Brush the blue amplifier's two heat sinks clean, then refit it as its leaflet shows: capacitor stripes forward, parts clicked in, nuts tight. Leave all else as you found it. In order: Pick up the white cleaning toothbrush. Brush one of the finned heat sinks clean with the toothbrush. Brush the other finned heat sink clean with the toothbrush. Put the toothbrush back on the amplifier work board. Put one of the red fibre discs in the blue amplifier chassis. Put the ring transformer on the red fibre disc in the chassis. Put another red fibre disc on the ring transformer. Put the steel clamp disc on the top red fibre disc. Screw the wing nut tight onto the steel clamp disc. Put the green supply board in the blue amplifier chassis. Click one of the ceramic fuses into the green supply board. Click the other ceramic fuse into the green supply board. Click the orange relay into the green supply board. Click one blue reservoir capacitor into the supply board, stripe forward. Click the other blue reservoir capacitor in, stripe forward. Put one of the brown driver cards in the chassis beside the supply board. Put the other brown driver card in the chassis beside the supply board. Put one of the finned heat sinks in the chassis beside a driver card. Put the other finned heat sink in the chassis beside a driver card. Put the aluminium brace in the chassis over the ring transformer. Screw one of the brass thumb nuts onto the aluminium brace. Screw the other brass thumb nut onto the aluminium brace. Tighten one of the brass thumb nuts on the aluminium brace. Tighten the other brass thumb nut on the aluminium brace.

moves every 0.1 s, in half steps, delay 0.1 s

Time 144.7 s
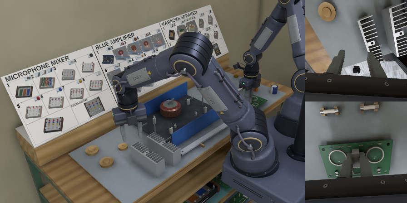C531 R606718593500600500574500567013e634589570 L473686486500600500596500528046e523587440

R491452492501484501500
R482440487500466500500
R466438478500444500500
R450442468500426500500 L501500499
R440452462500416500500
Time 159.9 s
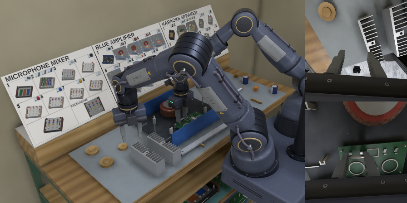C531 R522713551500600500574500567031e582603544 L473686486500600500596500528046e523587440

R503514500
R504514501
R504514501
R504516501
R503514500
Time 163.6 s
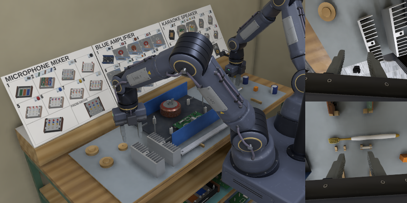C531 R594708611500600500573500568046e629591572 L474686486500600500596500528046e523587440

R512510508
hold
hold
hold
R501498499
hold
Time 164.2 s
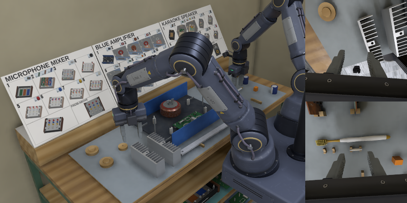C531 R597711614500600500573500568046e630593574 L473686486500600500596500528046e523587440

R500498497
hold
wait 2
R501512499
R501526499500502500500
R501540499
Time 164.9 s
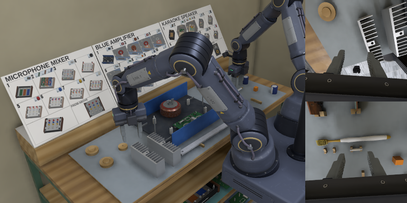C531 R597711614500600500573500568046e629593574 L474686486500600500596500528046e523587440

R501542499500502500500
R501534499
R501520499
R501508499
hold
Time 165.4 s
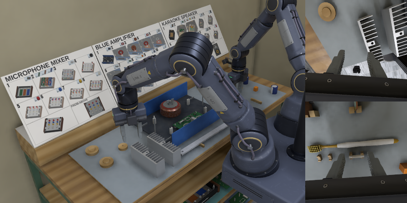C531 R597721614500600500574500567046e625598579 L473686486500600500596500528046e523587440

hold
R501498499500500500460
R501498499500500500460
R501498501501500501460
hold
R501500499
R501500499500500500465
hold
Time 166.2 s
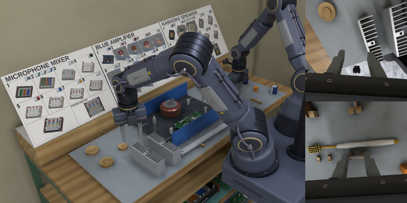C531 R597721614500600501574500567031e626598579 L474686486500600500596500528046e523587440

hold
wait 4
R501486499
R497472494
R479464481
R458466462
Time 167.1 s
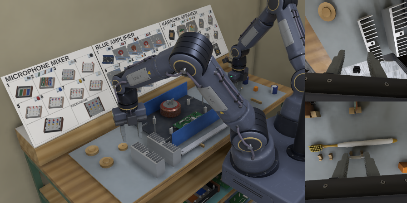C531 R597718614500600501574500567031e626596577 L474686486500600500596500528046e523587440

R431468443
R411472425
R399478414
R397482412
R398486413
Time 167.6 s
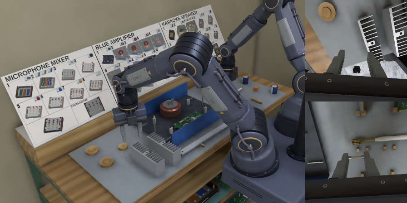C531 R577710598500600501574499567031e618591568 L473686486500600500596500528046e523587440

R397490414
R394494412
R397498415
R407504421
R420510433499500501500
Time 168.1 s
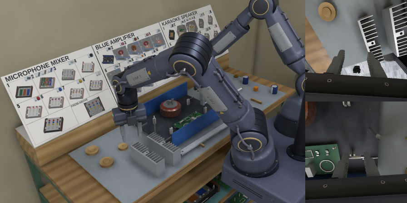C531 R549708575500600501574499567031e600593556 L473686486500600500596500528046e523587440

R445514453
R472514474
R491510489
R498504496
hold
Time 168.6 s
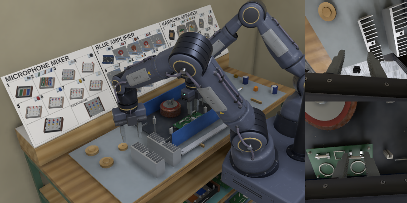C531 R536712564500600500574500567031e590598551 L473686486500600500596500528046e523587440

hold
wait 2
R503498503
hold
R504498501
hold
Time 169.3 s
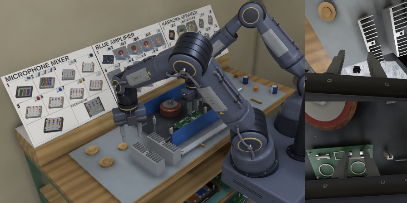C531 R536712564500600500574500567031e590598551 L473686486500600500596500528046e523587440

hold
R503502500
R503506500
R503512500
R503514500
R503516500
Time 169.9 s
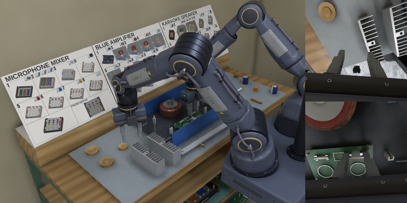C531 R536714564500600500574500567031e590598551 L473686486500600500596500528046e523587440

R503514500
R503516500
R503520500
hold
hold
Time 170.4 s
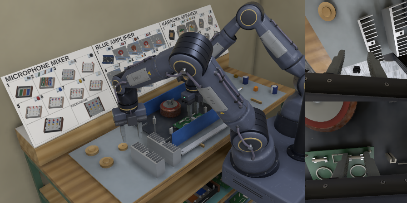C531 R536716564499600500574500567031e589600552 L474686486500600500596500528046e522587440

R503508500
R504500498500500500510
R504498498500500500505
hold
hold
hold
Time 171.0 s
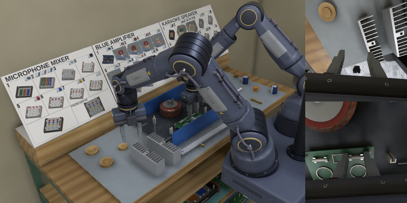C531 R536715564500600500574500567032e589599552 L473686486500600500596500528046e523587440

hold
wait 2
R506486503
R507472504501498499500
R520466513500488500500
R539470525500476500500
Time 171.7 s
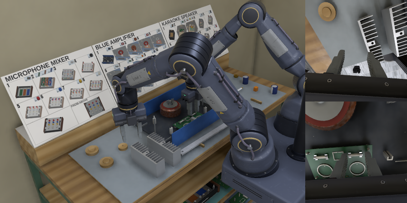C531 R537713565500600500574500568036e590598551 L473686486500600500596500528046e523587440

R566476543500464500500
R585480555500454500500
R600484566500450500500
R600488566500450500496
R600490569500450500500
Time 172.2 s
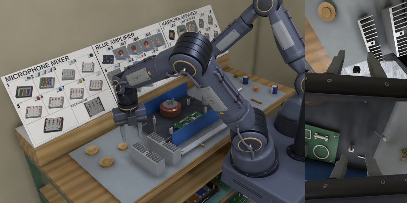C531 R557707578499600500542500591036e607592560 L473686486500600500596500528046e523587440

R603490569500452500500
R603492569501452499500
R601494567501452499500
R604496570500452500500
R603498569500452500500
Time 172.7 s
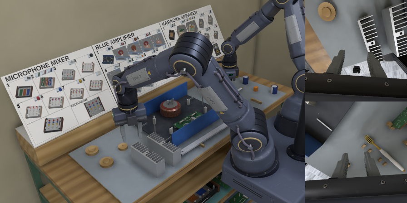C531 R583705597500600500499500600032e628589569 L473686486500600500596500528046e523587440

R603500569501450499500
R600500566501452499500
R601502567500450500500
R598506565500450500500
R589510559500452500500
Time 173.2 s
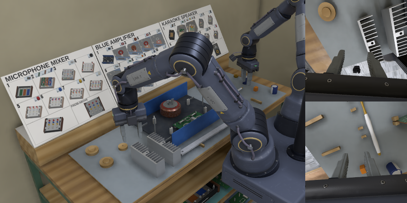C531 R610705615500600500455500589032e645591573 L474686486500600500596500528046e523587440

R573512550500456500500
R553514534501466499500
R529514518503480500500
R513508506
R504502501500498500500
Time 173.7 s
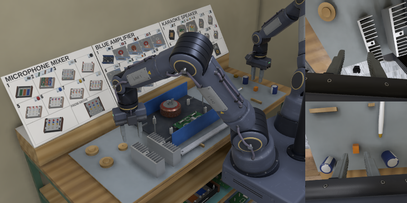C531 R624709625500600500431500573032e653595577 L474686486500600500596500528046e523587440

hold
hold
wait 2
R500498497
hold
hold
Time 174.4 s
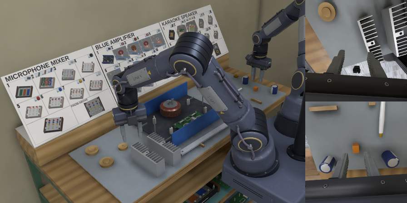C531 R624709625500600500431500572032e653595577 L474686486500600500596500528046e523587440

hold
R500508497
R500518497500502500500
R500532497
R500540497500502500500
R501540499
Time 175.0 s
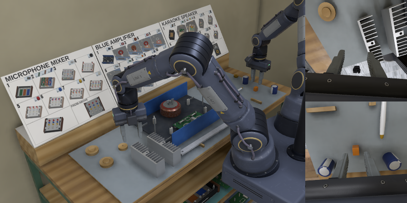C531 R624713625500600500432500573032e652597579 L474686486500600500596500528046e523587440

R501532499
R501520499
R501512499
R501504499
hold
